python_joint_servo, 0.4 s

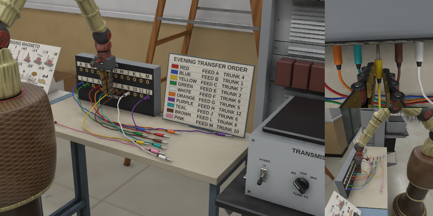R joints -16 47 21 78 -1 28 8, 690 184 110, 10 2 -99, 15 -99 0, 13. Torso joints 425. Base. Camera -649 -1320 803, 70 61 -36, 65 -76 -1
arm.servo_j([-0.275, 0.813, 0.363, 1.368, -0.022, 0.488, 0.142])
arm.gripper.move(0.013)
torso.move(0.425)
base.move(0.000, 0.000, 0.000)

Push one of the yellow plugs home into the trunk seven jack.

arm.servo_j([-0.270, 0.863, 0.334, 1.291, -0.024, 0.511, 0.140])
arm.gripper.move(0.000)
base.move(0.000, 0.000, -0.001)
